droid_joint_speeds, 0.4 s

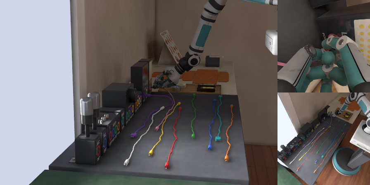R joints 34 71 85 -55 -32 98, 702 -305 39, 75 0 -66, 21 -95 23, 14, tips 0 13 126, 11 -7 144, 4 13 146, 15 -10 105, 22 8 82. Torso joints 813. Base. Camera 359 1984 519, 19 -96 -21, -98 -19 0

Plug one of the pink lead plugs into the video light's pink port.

[-0.01, 0.00, -0.02, -0.01, 0.01, 0.03, 0.87, 0.000, 0.000, 0.000, 0.000, 0.000, 0.000, 0.000, 0.000, 0.000, 0.000, 0.000, 0.000, 0.000, 0.000, 0.000, 0.000, 0.000, 0.000, 0.000]
